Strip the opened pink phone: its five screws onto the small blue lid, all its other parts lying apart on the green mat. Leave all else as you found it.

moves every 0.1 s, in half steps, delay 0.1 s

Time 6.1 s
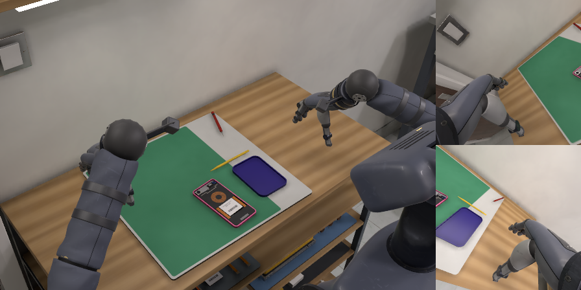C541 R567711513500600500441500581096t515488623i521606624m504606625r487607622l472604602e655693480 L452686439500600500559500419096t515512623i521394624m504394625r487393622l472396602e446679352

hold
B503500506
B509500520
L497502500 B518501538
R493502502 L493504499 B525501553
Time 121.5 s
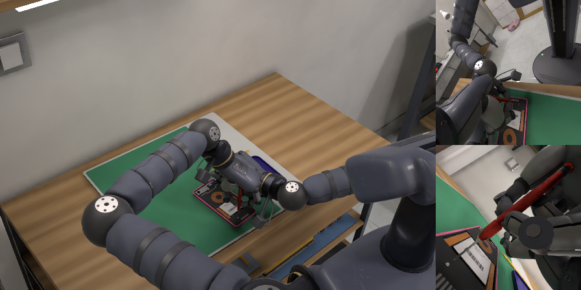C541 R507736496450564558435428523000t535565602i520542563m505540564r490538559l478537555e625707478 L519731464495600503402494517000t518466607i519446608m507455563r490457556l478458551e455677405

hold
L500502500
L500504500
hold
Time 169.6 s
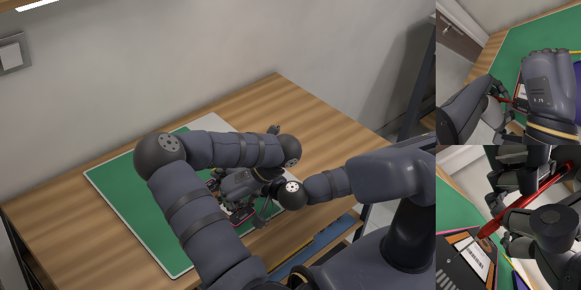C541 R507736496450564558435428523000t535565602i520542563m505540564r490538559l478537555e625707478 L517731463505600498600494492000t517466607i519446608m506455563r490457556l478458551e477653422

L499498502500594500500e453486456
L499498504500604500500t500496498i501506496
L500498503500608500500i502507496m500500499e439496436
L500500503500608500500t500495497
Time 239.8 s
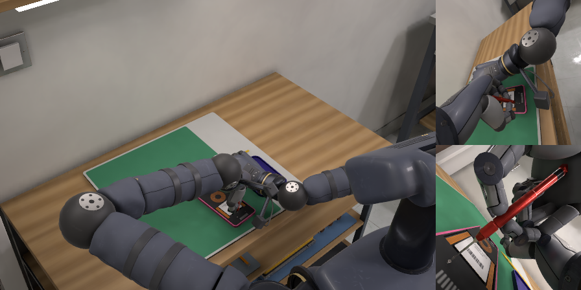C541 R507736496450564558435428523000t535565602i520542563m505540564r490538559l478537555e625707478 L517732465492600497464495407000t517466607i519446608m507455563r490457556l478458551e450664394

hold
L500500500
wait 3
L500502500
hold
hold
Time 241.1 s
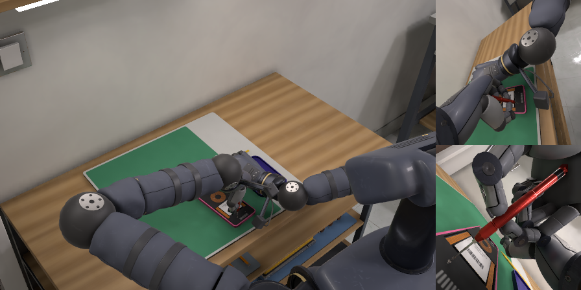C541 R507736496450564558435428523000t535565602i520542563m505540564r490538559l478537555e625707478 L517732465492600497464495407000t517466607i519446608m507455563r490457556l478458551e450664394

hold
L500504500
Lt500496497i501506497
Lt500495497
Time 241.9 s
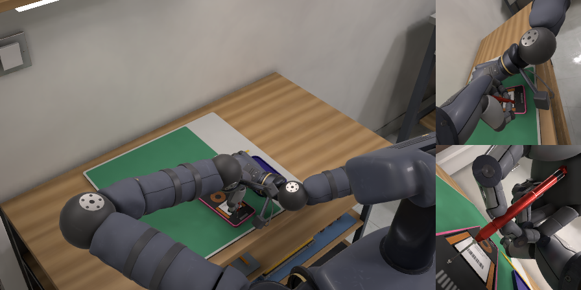C541 R507736496450564558435428523000t535565602i520542563m505540564r490538559l478537555e625707478 L517732465492600498464495407000t517466606i519447608m507455563r490457556l478458551e450664394

L498504499500482500500
L498504499500488500500
L501504498
hold
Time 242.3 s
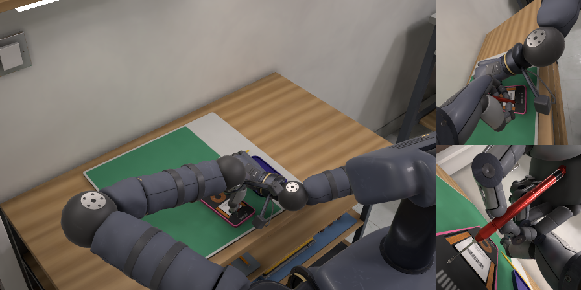C541 R507736496450564558435428523000t535565602i520542563m505540564r490538559l478537555e625707478 L517732465493600497475495403000t517466606i519447608m507455562r490457556l478458551e450664395

hold
L500504500500490500500
L500504500500482500500
L500504500499484502500
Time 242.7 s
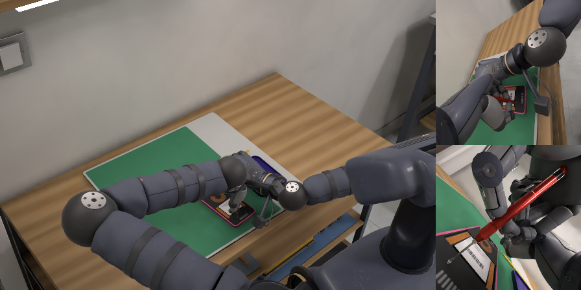C541 R507736496450564558435428523000t535565602i520542563m505540564r490538559l478537555e625707478 L517732465493600497478495403000t517466606i519447608m507455562r490457556l478458551e450664396

L500504500499488502500
hold
hold
L498504499500490500500
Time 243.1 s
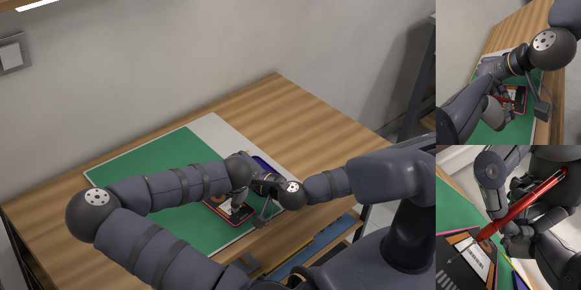C541 R507736496450564558435428523000t535565602i520542563m505540564r490538559l478537555e625707478 L517732465493600496487495401000t517466606i519447608m507455562r490457556l478458551e451664397

L498504499500482500500
L501504498500484500500e507494511
L501504498500488500500
hold
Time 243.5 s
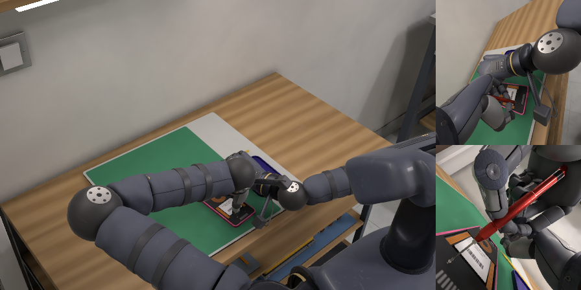C541 R507736496450564558435428523000t535565602i520542563m505540564r490538559l478537555e625707478 L516732464493600495496495400000t517466606i519447608m507455562r490457556l478458551e452664399

L500504500
hold
hold
L500504500500490500500
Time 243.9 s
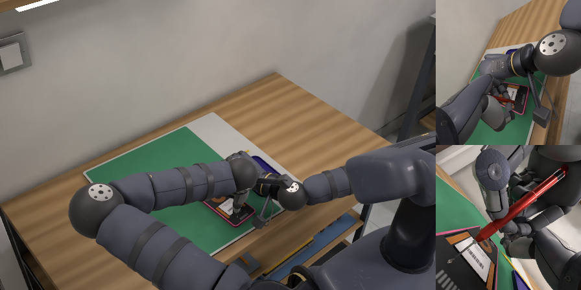C541 R507736496450564558435428523000t535565602i520542563m505540564r490538559l478537555e625707478 L516732464493600495499495400000t517466606i519447608m507455562r490457556l478458551e453663399

L498504499500482500500
L498504499500482500500
L500504500500488500500
hold
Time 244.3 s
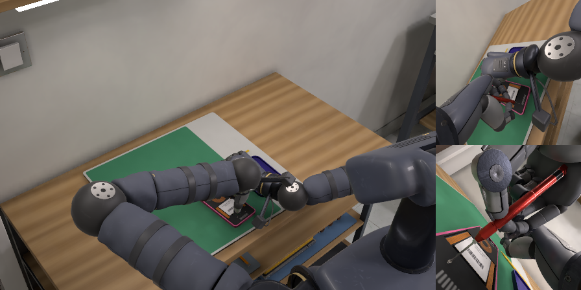C541 R507736496450564558435428523000t535565602i520542563m505540564r490538559l478537555e625707478 L516732464494600495509495400000t517466606i519447608m507455562r490457556l478458551e453664401

hold
hold
hold
hold
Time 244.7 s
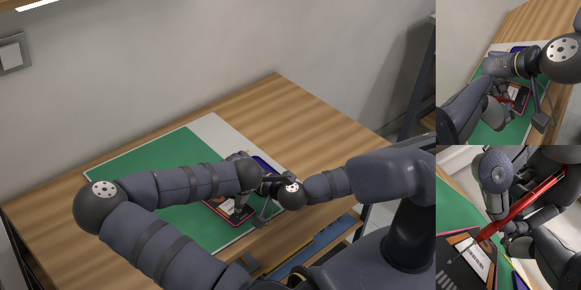C541 R507736496450564558435428523000t535565602i520542563m505540564r490538559l478537555e625707478 L516732464494600495511495401000t517466606i519447608m507455562r490457556l478458551e454664401

hold
L501504498500490500500
L501504498500482500500
L500504500500482500500
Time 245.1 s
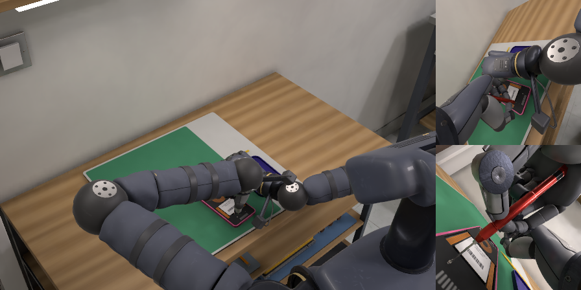C541 R507736496450564558435428523000t535565602i520542563m505540564r490538559l478537555e625707478 L516732464494600494514495401000t517466606i519447608m507455562r490457556l478458551e454664402

L500504500500488500500
hold
hold
hold
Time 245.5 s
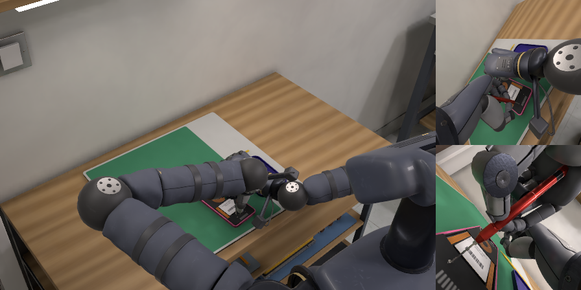C541 R507736496450564558435428523000t535565602i520542563m505540564r490538559l478537555e625707478 L516732464495600494522495403000t517466606i519447608m507455562r490457556l478458551e455664404

Lt501496497i501505497
hold
L501498498t501495497i501506497
L500494500
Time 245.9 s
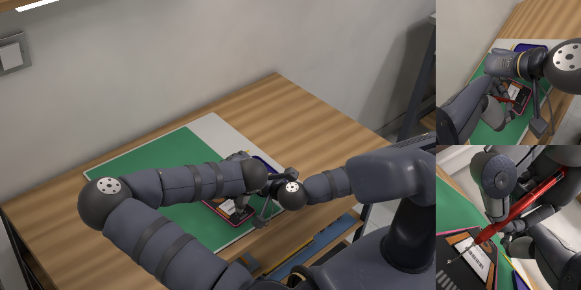C541 R507736496450564558435428523000t535565602i520542563m505540564r490538559l478537555e625707478 L516732464495600494522495403000t517466606i519447608m507455562r490457556l478458551e455664404

L500492500499506502500t501496497i501505497
L500492500499520502500t501497498i501504498
L503494500500542500500m500500501e486492473
L504496501500562500500t500497498
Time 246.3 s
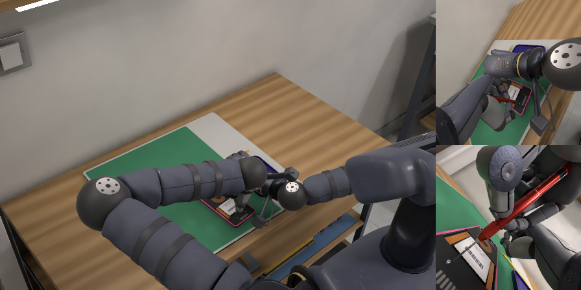C541 R507736496450564558435428523000t535565602i520542563m505540564r490538559l478537555e625707478 L516731464494600494512495401000t518466606i519447608m507455562r490457556l478458551e454663401

L502496501500574500500i501505497
L502496501500580500500t500496497e481494463
L502498501500580500500i501506496
L503498503501578498500t500495497
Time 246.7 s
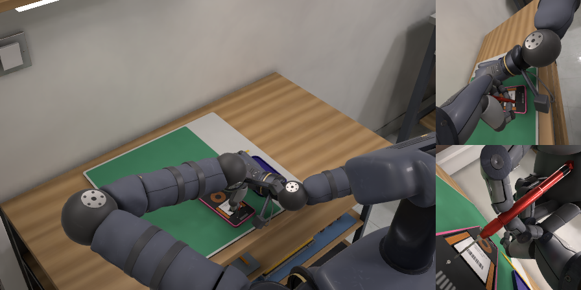C541 R506736496450564558435428523000t535565602i520542563m505540564r490538559l478537555e625707478 L517731464491600497464494407000t518466606i519447608m507455563r490457556l478458551e450662395

L504500501501574498500
L504500501500576500500
L503500500500580500500e500560518
L504500498500584500500
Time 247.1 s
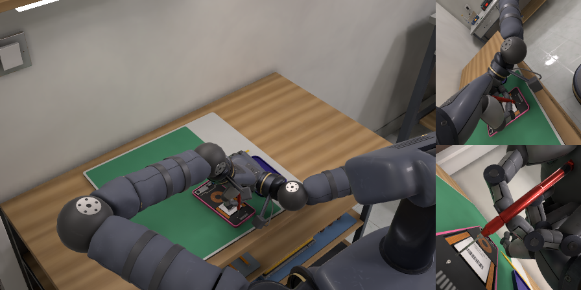C541 R507736496450564558435428523000t535565602i520542563m505540564r490538559l478537555e625707478 L518730465491600502419494441000t517466606i519447608m507455563r490457556l478458551e449666393

L503502497500580500500
L504500498500568500500
L504502498500552500500
L501502498500534500500t501497498i501504498
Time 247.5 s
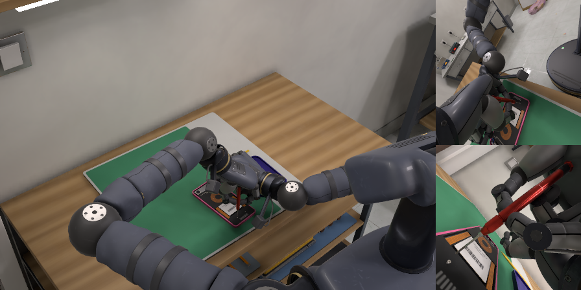C541 R506736496450564558435428523000t535565602i520542563m505540564r490538559l478537555e625707478 L518730465494600507400495494000t517466606i519447608m507455563r490457556l478458551e451676400

L500504500500512500500
L500502500500496500500
L500502500
L500502500500496500500
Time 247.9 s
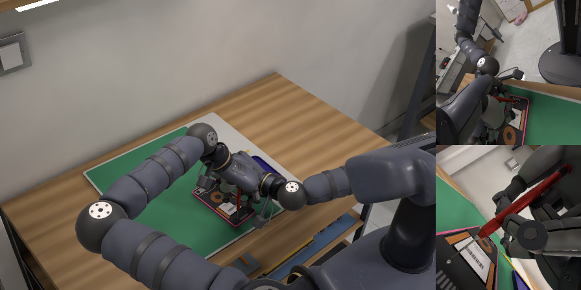C541 R507736496450564558435428523000t535565602i520542563m505540564r490538559l478537555e625707478 L519731465496600507400495507000t518466606i519447608m507455563r490457556l478458551e453678402

L500502500
hold
hold
L500502500
hold
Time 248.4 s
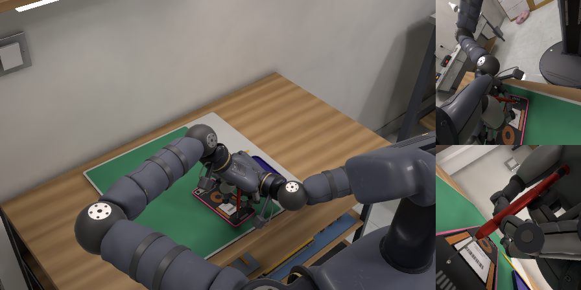C541 R507736496450564558435428523000t535565602i520542563m505540564r490538559l478537555e625707478 L519731465495600507400495506000t518466606i519447608m507455563r490457556l478458551e452678402

L500500500
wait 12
L502500501
hold
hold
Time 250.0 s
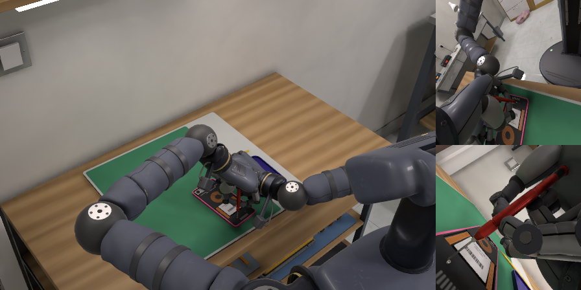C541 R507736496450564558435428523000t535565602i520542563m505540564r490538559l478537555e625707478 L519732465495600507400495506000t518466606i519447608m507455563r490457556l478458551e452678402

hold
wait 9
L500488500
L500476500502500501500
L500464500e498478496
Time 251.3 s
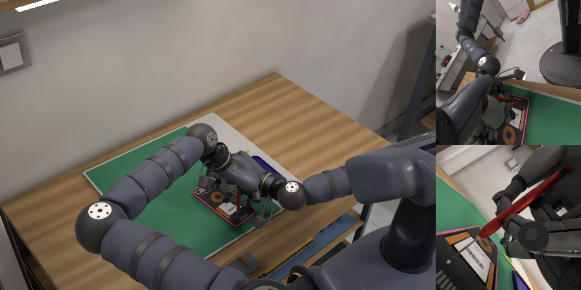C541 R507736496450564558435428523000t535565602i520542563m505540564r490538559l478537555e625707478 L519730465495600507400495506000t518466606i519447608m507455563r490457556l478458551e452678402

L501454498e500472497
L501436498e501470498
L498420499501500498500e501464496
L492412501503498500500
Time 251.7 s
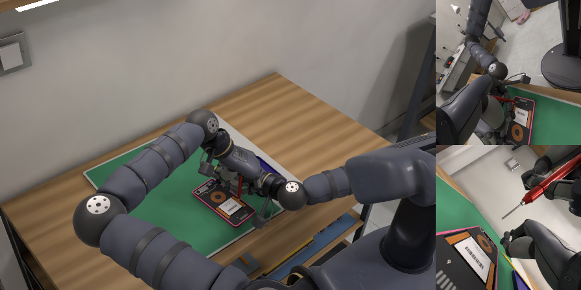C541 R507736496450564558435428523000t535565602i520542563m505540564r490538559l478537555e625707478 L519718465495600508400495506000t518466606i519447608m507455563r490457556l478458551e452672401

L486418504501494498500
L486446504498484496500
L489476504498472493500
L490492502496466492500
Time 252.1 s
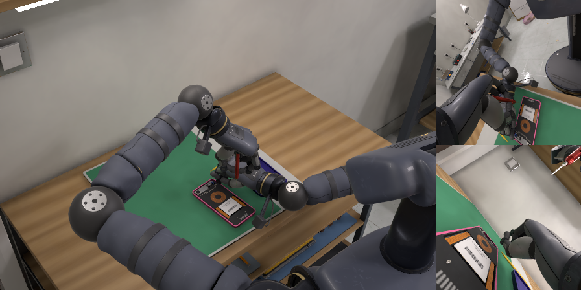C541 R507736496450564558435428523000t535565602i520542563m505540564r490538559l478537555e625707478 L516704466497600508400497497000t518466606i519447608m507455563r490457556l478458551e452666399

L490494502496466492500e486494473
L490494502498466490500e486492470
L490492502498466490500
L489494501496466492500
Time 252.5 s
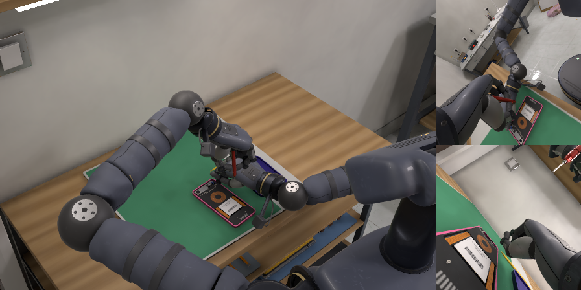C541 R507736496450564558435428523000t535565602i520542563m505540564r490538559l478537555e625707478 L514702466502600506404503471000t518466606i519447608m507455563r490457556l478458551e449665394

L487494503496466492500
L489494504498466490500
L486494504498466490500
L486496504498466490500
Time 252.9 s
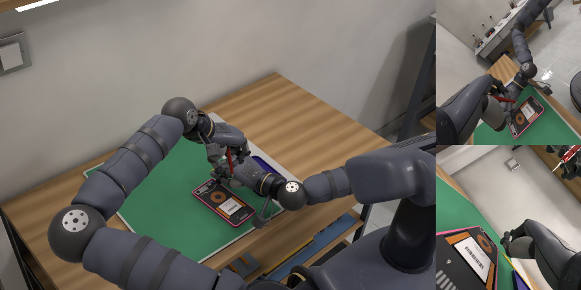C541 R507736496450564558435428523000t535565602i520542563m505540564r490538559l478537555e625707478 L512701467507600504416509447000t518466606i519447608m507455563r490457556l478458551e447665388

L486496504496466492500e494490476
L487496503496466492500e493486474
R503494500 L487494503498466490500
R512468505 L486496501498466490500
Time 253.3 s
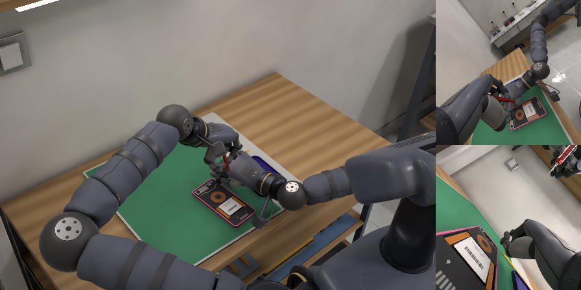C541 R507736496450564558435428523000t535565602i520542563m505540564r490538559l478537555e625707478 L509700468513599504433512427000t518466606i519447608m507455563r490457556l478458551e445663382

R521438509 L485496503496466492500
R522434508e523454513 L486496504496466492500
R518448507e519460511 L487496503496466492500
R507472504 L486496501496466492500
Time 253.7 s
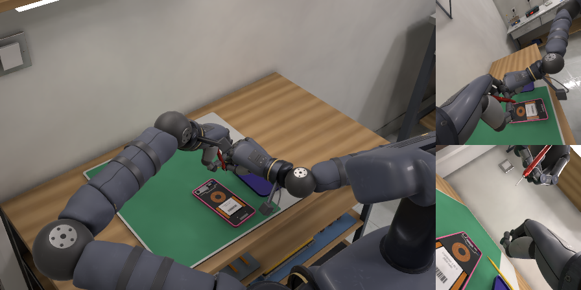C541 R511724498449564558435428523000t535565602i520542563m505540564r490538559l478537555e629701480 L506699468519598506455514412000t518466606i519447608m507455563r490457556l478458551e444662377

R502490501 L485496503496466492500
L486496504498466490500e500486484
L487496503499468492500
L492496501498480496500
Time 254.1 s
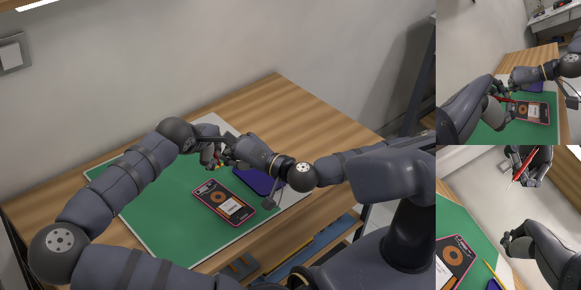C541 R511722498450564558435428523000t535565602i520542563m505540564r490538559l478537555e631698480 L503699469524597509480514403000t518466606i519447608m507455563r490457556l478458551e443659374

L497498500498492499500
hold
Lt500498499i500505497
Ri501499501
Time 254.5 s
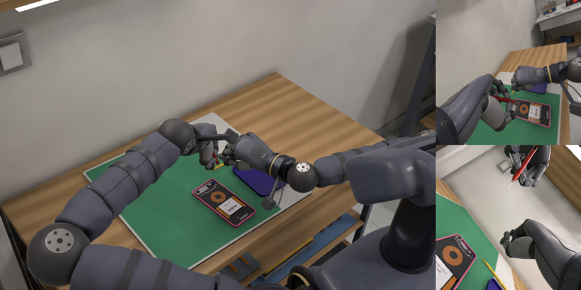C541 R511722498450564558435428523000t535565602i520542563m505540564r490538559l478537555e631698480 L502698469524596510486514402000t518466606i519447608m507455563r490457556l478458551e443659373

Rt499494505i500494512
Rt498474519i500500540m500501503r500500501
Rt489450524i499530559m501502507r500501503l501500501
Rt484437516i499560550m501501507r500500503l501501503
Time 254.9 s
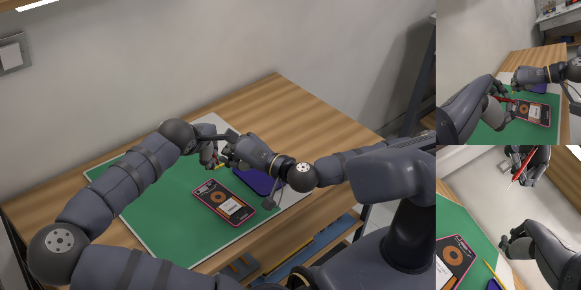C541 R511722498450564558435428523000t534550615i519536589m505541566r490538559l478537555e630698480 L502698469524596510486514402000t518466607i519447608m507455563r490457556l478458551e443659373

Rt485449504i497561522m501501506r500502505
Rt489469496i496537500m500502504r500501504
Rt494486496i496516496l500500501
Rt497494498l500500501
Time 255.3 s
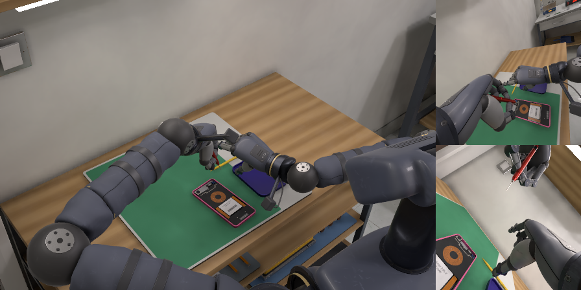C541 R511722498450564558435428523065t517492624i517601625m506543573r490539564l479538557e630698480 L503698469524596510486514402000t518466607i519447608m507455563r490457556l478458551e443659373

Rr500501501l500500501
hold
Rl501501501
R503500500t500508502i500492502
R518494500488498505500t500516502i500484501l500501501
R536488501473498511500t500516500i500484498
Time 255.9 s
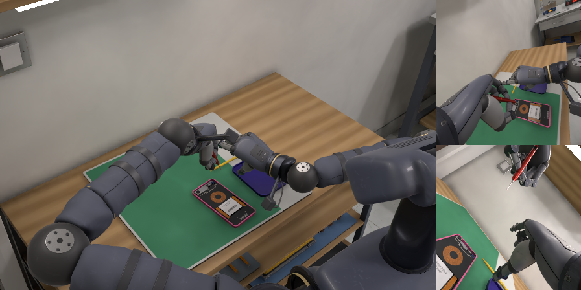C541 R511722498450564558435428523070t515489623i515604624m506544574r490540566l479539559e631698480 L502698469524596510486514402000t518466607i519447608m507455563r490457556l478458551e443659373

R544484503467498514500t500511496i500488493
R544484500466498516500t500508491i501488483
R544486500466498516500t501511483i501489485e555490491
R543488502464498515500i501490490
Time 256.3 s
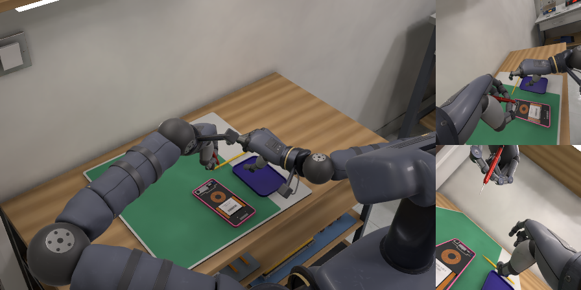C541 R519719498442570542442428538041t515507621i515583617m506544574r490540566l478539560e642698479 L503698469524596510486514402000t518466607i519447608m507455563r490457556l478458551e443659373

R543486502466498513500t501511490i501490497
R544486500467498514500t501510497i501489500
R544488500467498514500t501512499i501495500
R543488499466498516500t500507500i500498500
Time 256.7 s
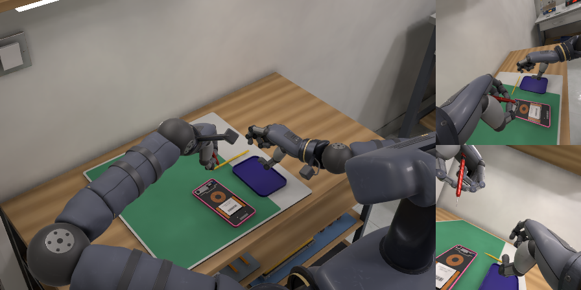C541 R529717497434571523449434555021t517520607i517569608m506544574r490540566l478539560e654696476 L502698469524596510486514402000t518466607i519447608m507455563r490457556l478458551e443659373

R536488494464498515500t500499499i501497499m500500499l500500499
R530490489466498513500t499494500i500498500m500500501l501500500
R523492485467498514500t500501500m500500501
R516494484467498514500t501503500m500500501
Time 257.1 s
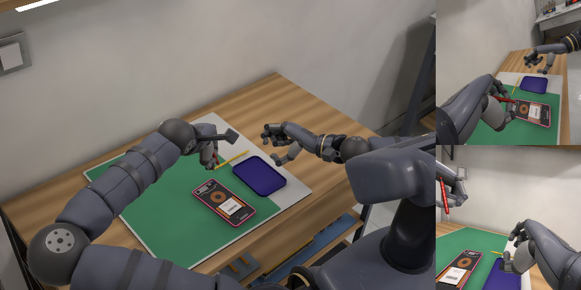C541 R536714495426567504455446570016t517524606i518565607m506544574r490540566l479539559e664695472 L503698469524596510486514402000t518466607i519447608m507455563r490457556l478458551e443659373

R511496481466498513500t501504500
R509496476466498516500i500498499e513500490 L504502501
R506498474466500516500t500506498i501493497m500500497r500500498l500500498e513506490 L532514503
R503500471466498513500t500501500i500499500m500500499r499500500l499500500e508516491 L564528504
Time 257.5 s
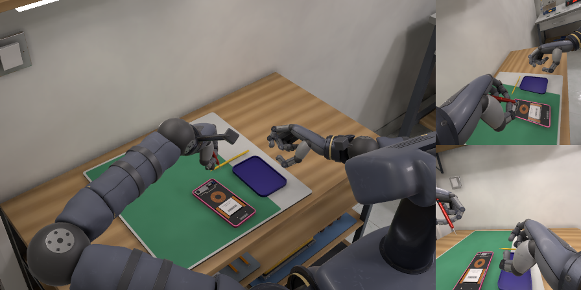C541 R539712490419557487459460582012t517527606i517565608m506543575r490540566l479539559e668695469 L503699469524596510486514402000t518466607i519447608m507455563r490457556l478458551e443658373

R501500470467498514500t500505499i500496499m500500498r500500499l500500499e509522489 L580536507
R503500471467498514500t500499501i499504502m500500502r500500501l500500501 L577534507
R501500470467498514500r500500501 L563528505
R500500469466498516500 L549522504
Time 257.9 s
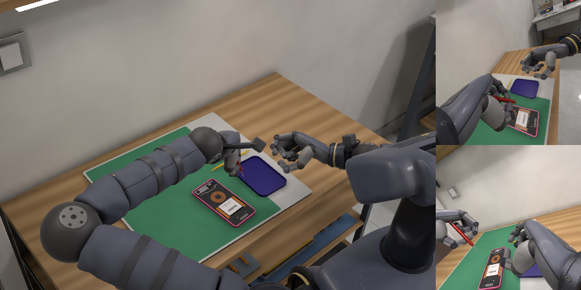C541 R539712483414543473462478590007t517531606i518562607m506543573r490540565l479539559e670699467 L518705471524597510486514402000t518466607i519447608m507455563r490457556l478458551e447657384

R500500469466498516500i500501500 L537516502
R500500472467498514500 L527510502
R501498480480498509500 L516506500
R501498493493500502500 L506502499
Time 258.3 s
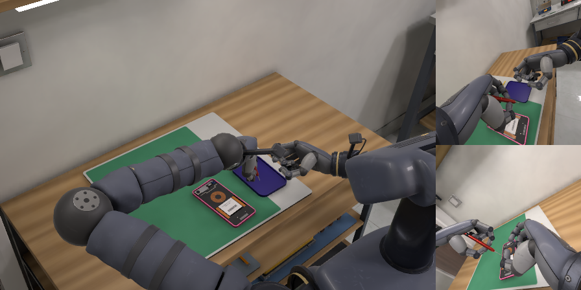C541 R539711476410524463462497592010t517529606i518565608m506543575r490540566l479539559e671705464 L527709471524597510486514402000t518466607i519447608m507455563r490457556l478458551e450657391

R500500500 L500500500
hold
hold
hold
R478506489
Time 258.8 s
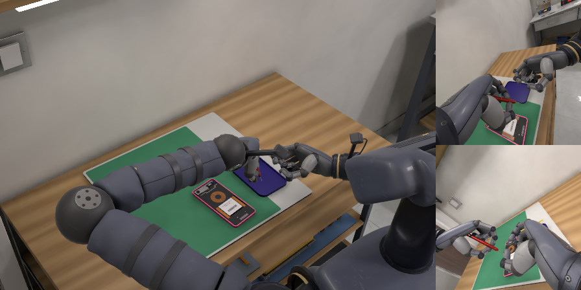C541 R539711475410522463462500592010t517529606i518565608m506543575r490540566l479539559e671706464 L527710472524597510486514402000t518466607i519447608m507455563r490457556l478458551e450657391

R456510481
R453510482
R463508485
R476506488e474514507
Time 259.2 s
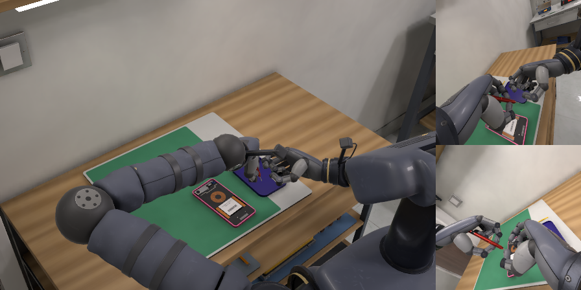C541 R532713473410522463462500592010t517529606i518565608m506543575r490540566l479539559e664711466 L527710472524597510486514402000t518466607i519447608m507455563r490457556l478458551e450657391

R484504492
R491502495
hold
R500500500
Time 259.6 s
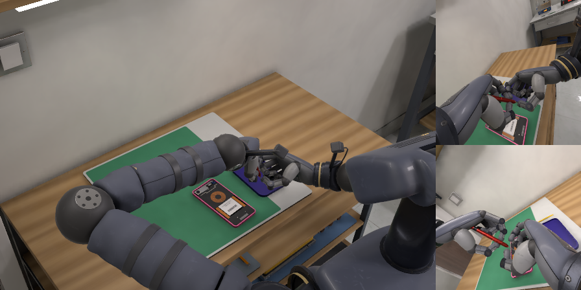C541 R528714471410522463462500592010t517529606i518565608m506543575r490540566l479539559e660714467 L527710472524597510486514402000t518466607i519447608m507455563r490457556l478458551e450657391

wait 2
Rt500505500i500495500
hold
Ri501495500
Ri501495500
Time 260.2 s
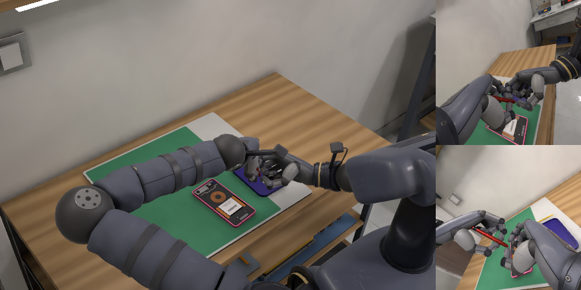C541 R528714471410522463462500592005t517533606i518562608m506543575r490540566l479539559e660714467 L527710472524597510486514402000t518466607i519447608m507455563r490457556l478458551e450657391

Rt500501500i501495500 Lt500497497
Rt500501500i500495500
Rt500502500i500495500
Rt500503500i500495500
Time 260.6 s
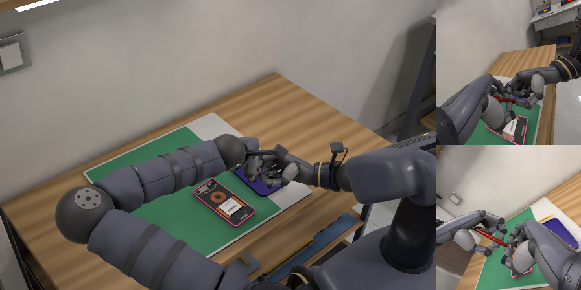C541 R528714471410522463462500592000t517535606i519556608m506543575r490540566l479539559e660714467 L527710472524597510486514402000t518466606i519447608m507455563r490457556l478458551e450657391

Rt500503500
Rt500499500i500499500
Rt501503498i501496497m500500499r500500499l500500499
Rt501507496i502493495m500500497r500500497l500500497
